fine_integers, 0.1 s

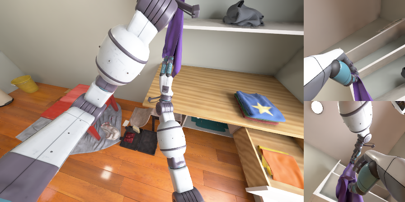R 754 -86 1099, 86 -20 47, -46 10 88, 45, tips 21 25 153, 30 91 154, 6 91 155. L 804 -112 1385, 91 -32 -27, -26 8 -96, 0, tips 21 -49 153, 30 -64 155, 6 -60 154. Base. Head 0 46. Camera 228 0 1353, 69 0 -72, 0 -100 0
75378,-8636,109931,9170,7194,12058,4532,2125,2526,15298,2976,9125,15443,562,9073,15488,80429,-11243,138492,-11964,16855,-12841,0,2076,-4871,15339,3037,-6424,15539,566,-6013,15393,0,0,0,-5,8042

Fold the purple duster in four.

76630,-8949,110677,9156,7188,12047,4589,2138,2484,15304,2972,9148,15446,565,9114,15510,80435,-11239,138478,-11965,16856,-12840,0,2523,-7881,13998,2842,-4167,14531,664,-5192,14950,-7,17,2,8,8040
